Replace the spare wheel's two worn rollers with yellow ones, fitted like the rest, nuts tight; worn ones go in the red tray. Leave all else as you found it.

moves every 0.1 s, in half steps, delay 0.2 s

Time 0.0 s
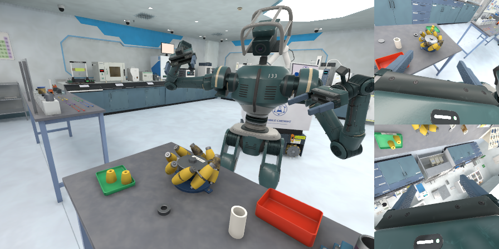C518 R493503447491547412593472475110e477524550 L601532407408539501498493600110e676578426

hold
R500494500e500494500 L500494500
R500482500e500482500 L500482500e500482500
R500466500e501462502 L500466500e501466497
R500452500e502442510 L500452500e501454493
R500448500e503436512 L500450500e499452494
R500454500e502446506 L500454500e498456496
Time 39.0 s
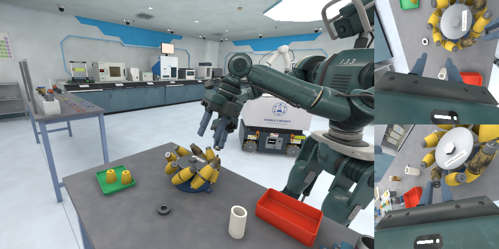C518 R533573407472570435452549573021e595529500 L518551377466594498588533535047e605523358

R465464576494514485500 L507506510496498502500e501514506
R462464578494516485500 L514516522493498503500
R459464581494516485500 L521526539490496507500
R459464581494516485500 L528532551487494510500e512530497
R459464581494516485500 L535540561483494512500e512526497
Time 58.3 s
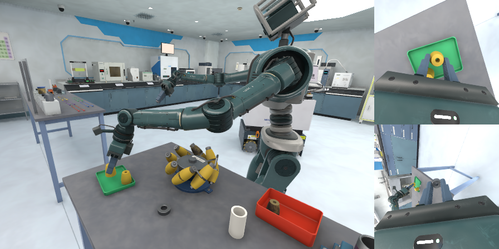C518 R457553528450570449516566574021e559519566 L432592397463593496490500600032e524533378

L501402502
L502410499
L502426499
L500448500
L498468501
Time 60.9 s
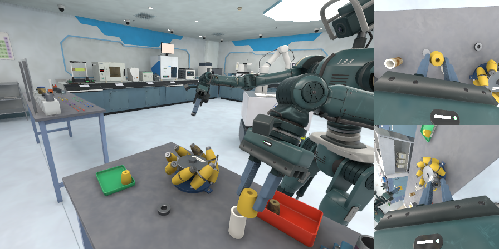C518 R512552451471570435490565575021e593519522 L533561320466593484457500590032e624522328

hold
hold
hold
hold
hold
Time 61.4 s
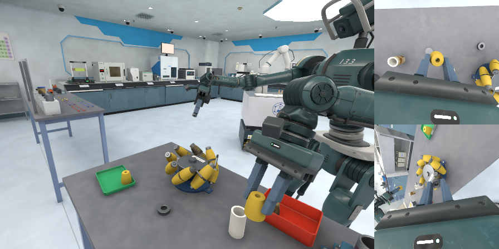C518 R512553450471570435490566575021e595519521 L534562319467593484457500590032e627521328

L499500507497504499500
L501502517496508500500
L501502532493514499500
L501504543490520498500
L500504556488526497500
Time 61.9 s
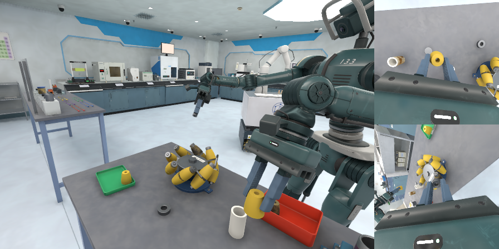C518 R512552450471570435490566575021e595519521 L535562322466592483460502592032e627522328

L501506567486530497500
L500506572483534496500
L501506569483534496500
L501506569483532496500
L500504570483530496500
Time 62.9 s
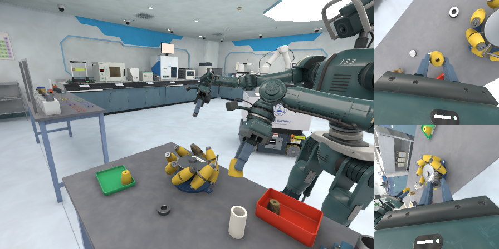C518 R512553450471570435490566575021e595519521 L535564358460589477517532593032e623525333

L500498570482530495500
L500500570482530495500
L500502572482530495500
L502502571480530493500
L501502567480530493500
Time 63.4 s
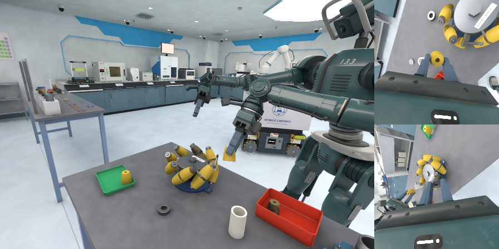C518 R513552450471570435490566575021e595519521 L536564377458587473545545577032e615525340

L501506569480530493500
L501508567482530493500
L500510570482530493500
L500514565482528493500
L500518556482526495500
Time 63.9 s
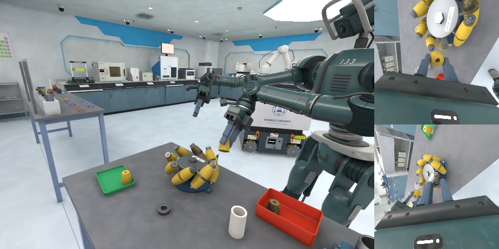C518 R512552450471570435490566575021e595519521 L536566396455584470567554551032e608524352

L498520546485522496500
L497520528489516496500
L497518512492510497500
L496516502
L497510497
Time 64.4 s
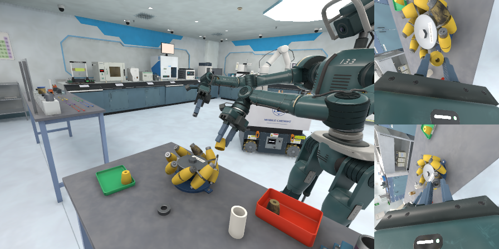C518 R512552450471570435490566575021e595519521 L536571408452582468577556529032e603524362

hold
L500500496
hold
hold
hold
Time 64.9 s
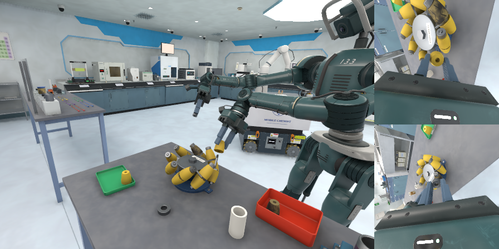C518 R512552450471570435490566575021e595519521 L535572408452582468578556528032e603525363

L500500500
L499502498
L498506494500502500500
L496508491
L495510489
L494512487
L493516483
L492518482
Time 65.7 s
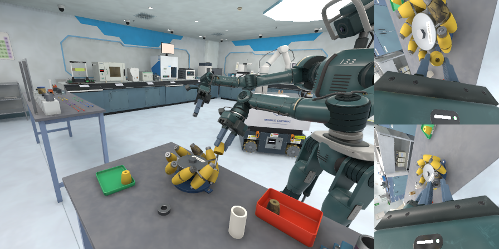C518 R512552450471570435490566575021e595519521 L535574406452582468578556527032e604525362

L490522478
L489526474
L489526474
L490522478
L492518482
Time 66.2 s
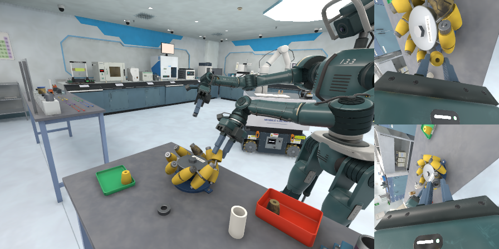C518 R513552450471570435490566575021e595519521 L532580401452582468578556527032e605527360

L494514485
L497508488
hold
L498500496
hold
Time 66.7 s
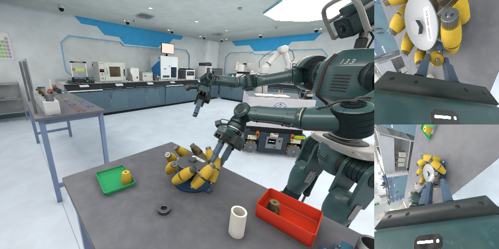C518 R512553450471570435490566575021e595519521 L530585397452582468578556527032e606529358

hold
hold
L498500496500500500513
hold
hold
hold
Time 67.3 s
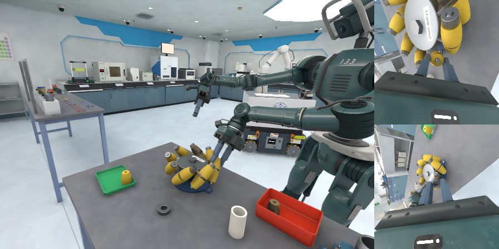C518 R513552450471570435490566575021e595519521 L530585396452582468578556527036e606529358

hold
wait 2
L502496506
L505490511
L509478520
L510468524
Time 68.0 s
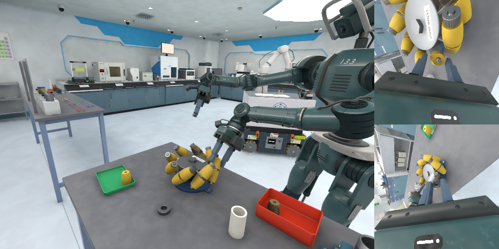C518 R512553450471570435490566575020e595519521 L530585396452582468578556527045e606528358

L510456522504500498500
L505448511507502497500
R505504491501498502500 L492444491510504493500
R509508481502496504500 L480444469512504493500
R517516464503492507500 L469452448516504491500
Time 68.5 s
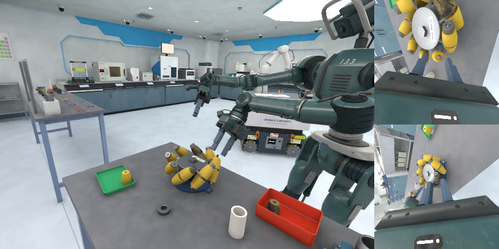C518 R512552450471570435490566575020e595519521 L532575401453583471579555528045e605525358

R525522448506488513500 L460462432519506488500
R535530430507482517500 L457468425519506488500
R540534422508480518500 L458470427518506490500
R541536419508480518500 L463470435516506491500
R541536419508480518500 L470470450512504493500
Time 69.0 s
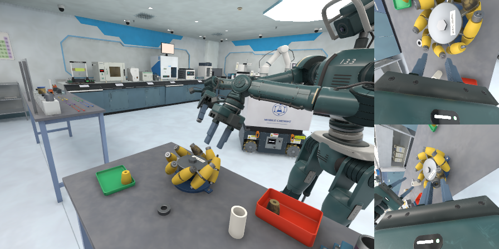C518 R518558439471570435477561576020e595522519 L523563387460591486585542531045e606517351

R543538418508480518500 L479478466508504494500
R541536419508480518500 L487486480506502498500
R535534424507482517500 L496494491
R528532433508484514500
R518528451504490509500 L500500500500500500500
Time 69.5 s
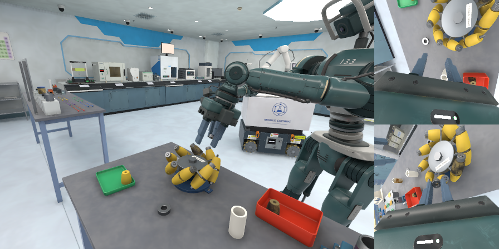C518 R530568416471570435452549573020e595527509 L516556375466594497589533532045e605513351

R509522466502494506500
R502514480
R499506492 L500500500
R499504498
hold
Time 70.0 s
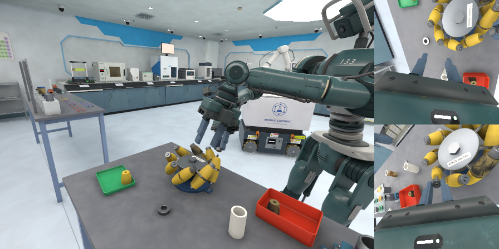C518 R534574404472570435442542570020e595529499 L516556374466594497589533532045e605513351

R500500500
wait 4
L497500499
hold
hold
hold
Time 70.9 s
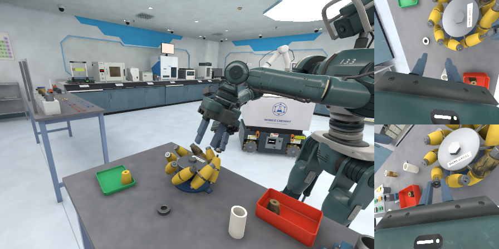C518 R534575403472570435442542570020e595529499 L516556374466594497589533532045e605513351

R499502498
hold
R498506494
R497508493501500502500
R496510491
R496512491
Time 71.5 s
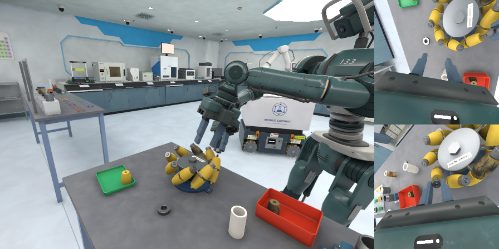C518 R534576403472570435442542570020e595529498 L516556374466594497589533532045e605512352

R496512491
R496508491
R498506494
hold
R499502498
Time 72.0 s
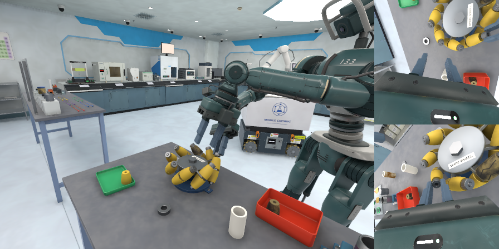C518 R532578400471570435442541570020e596530493 L516556374466594497589533532045e605512352

hold
hold
R499502498489528474500
R499502498478556449500
R499502498470572437500
R499502498468578431500
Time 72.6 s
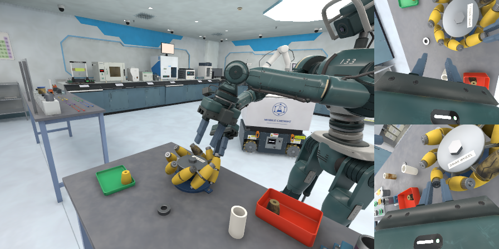C518 R532579400471570435451547573020e596530493 L516556374466594497589533532045e605512352

R499502498468578427500
R499502498466578427500
R499502498466578427500
R499502498467578429500
R499502498467578429500
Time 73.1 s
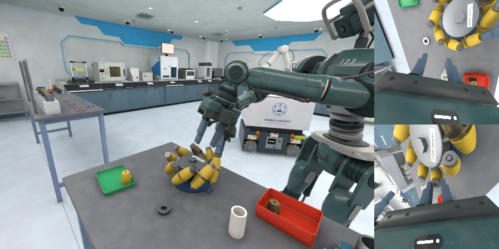C518 R532579400471570435543570557020e597532493 L516556374466594497589533532045e605512352

R499502498467576429500
R499502498467578429500
R499502498467578429500
R499502498467578429500
R499504498467578429500
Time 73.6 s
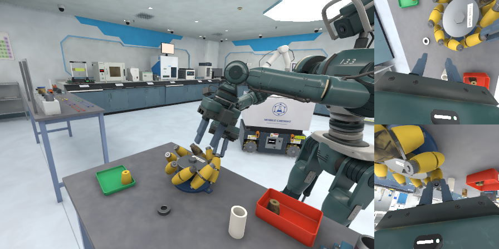C518 R532578400471570435595526485020e598534492 L516556374466594497589533532045e605512352

R499504498466578427500
R499504498469578428500e510516489
R499504498468578427500
R501504497467578429500
R501504497467578429500
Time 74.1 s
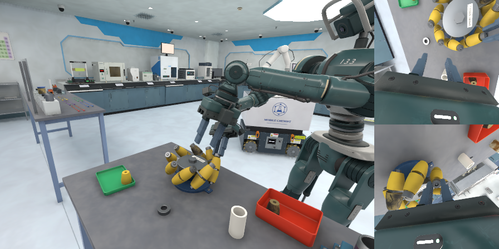C518 R532578400471571435553456428020e600537490 L516556374466594497589533532045e605513352

R501504497466578427500
R501504497469576428500
R499504498469576428500
R499504498467578429500
R499504498467578429500
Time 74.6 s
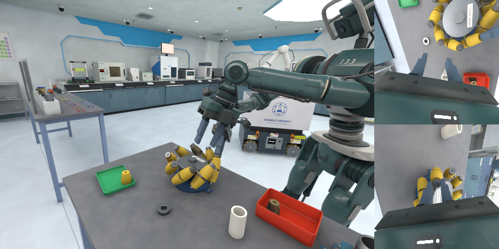C518 R532579400471571435459430442019e602541488 L516556374466594497589533532045e605513352

R499504498466578427500
R499504498467576429500
R499504498470572435500
R499504498473564442500
R499504498484540463500
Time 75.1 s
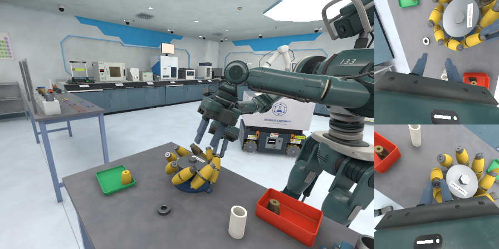C518 R532579400471571435405473513019e604544485 L516556374466594497589533532045e605513352

hold
hold
hold
R499504498500500500510
hold
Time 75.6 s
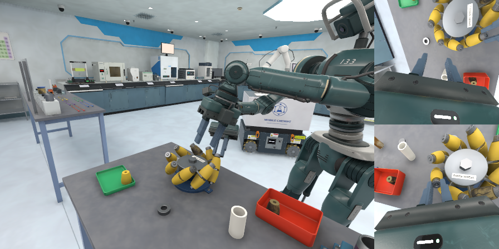C518 R532579400471571435410503544019e606545483 L516556374466594497589533532045e605513352

hold
R500500500501498502500
R500498500506484515500
R498498501516460537500
R498498501524440555500
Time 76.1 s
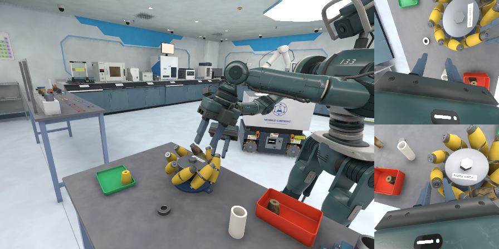C518 R532579400471571435410502543029e606545483 L516556374466594497589533532045e605513352

R498500501530430563500
R498500501533424571500
R499498498531422572500
R500500500532422569500
R498500501533422571500
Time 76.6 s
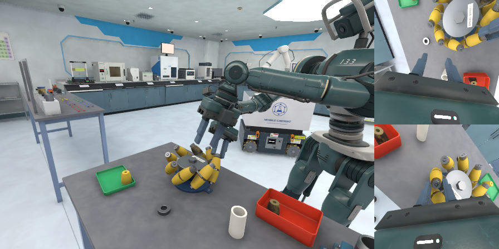C518 R532579400471571435418447480029e603542486 L516556374466594497589533532045e605513352

R500500500531422572500
R501498497531422572500
R499498498533422571500
R500500500533422571500
R500500500531422572500
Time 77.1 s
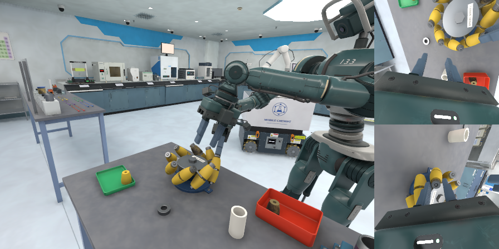C518 R532579399471570435500432426029e601539488 L516556374466594497589533532045e605513352

R502500499531422572500
R502500499533424571500
R500500500533422571500
R500500500533422571500
R500500500531422572500
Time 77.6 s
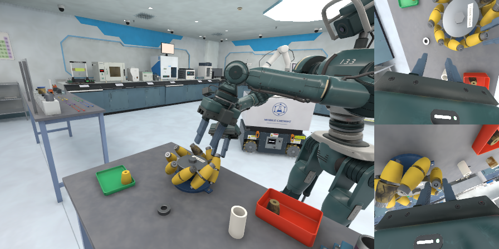C518 R532579399471571436583485446029e599536490 L516556374466594497589533532045e605513352

R500500500531422572500
R500500500533422571500
R500500500531426567500
R500500500529432562500
R500500500520450546500
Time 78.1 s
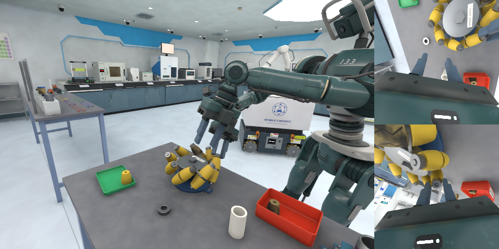C518 R532579399471571435583552519029e597533491 L516556374466594497589533532045e605513352

R500500500510476522500
hold
hold
R500500500500500500480
hold
hold
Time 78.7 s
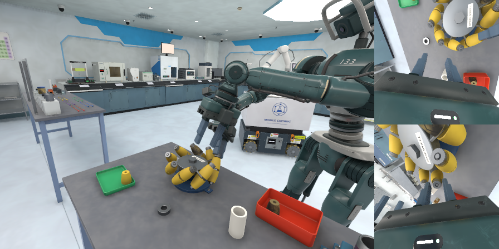C518 R532579399471571435557567547029e597532491 L516556374466594497589533532045e605513352

hold
R499498498493518483500e505508496
R499498498478548455500
R499498498470570437500
R499500498467578429500
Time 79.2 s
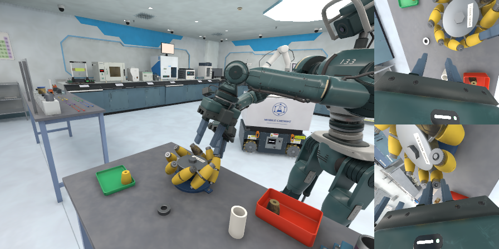C518 R532579399471571436563565543021e597533491 L516556374466594497589533532045e605513352

R499500498467578429500
R499500498467578429500
R499500498467578429500
R499500498467578429500
R499500498466580427500
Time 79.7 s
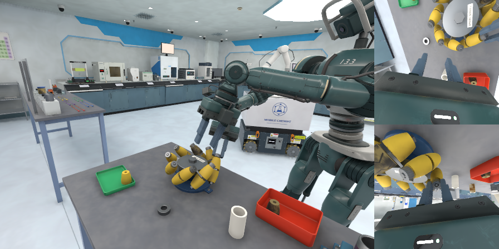C518 R532579399471571435595512471021e598535490 L516556374466594497589533532045e605513352

R499500498467578429500
R499500498468578431500
R499500498467580429500
R501500497467580429500
R501500497467578429500
